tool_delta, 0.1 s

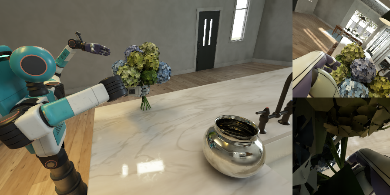R -47 315 919, 53 11 84, 85 0 -53, 74, tips 15 3 122, 21 92 122, 4 92 123, -12 92 119, -28 92 103. L -321 51 999, 66 34 -67, -69 -8 -72, 93, tips 15 10 122, 21 -103 119, 4 -105 123, -13 -106 119, -28 -102 98. Camera 496, -4 40 91, 100 9 0

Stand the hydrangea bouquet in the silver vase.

R500500500500500500492t500504500i500496501m500495500r500495500l500496502 L500500500
